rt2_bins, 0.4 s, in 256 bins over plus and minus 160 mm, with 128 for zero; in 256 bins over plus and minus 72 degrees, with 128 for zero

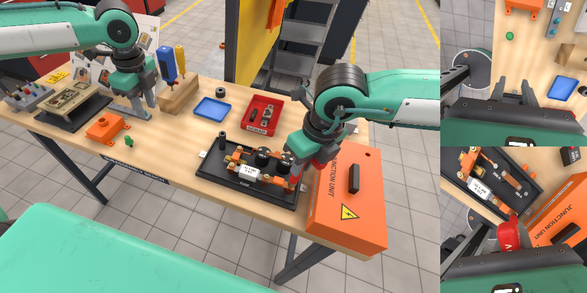R 451 -61 131, 0 0 -100, 72 -70 0, 21. L 482 355 170, 0 0 -100, 100 -7 0, 34. Base. Camera 128 26 543, 60 21 -77, 32 -95 0

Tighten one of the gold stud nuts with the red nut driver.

0 128 128 120 128 128 133 255 128 128 128 128 128 128 176 128 128 128
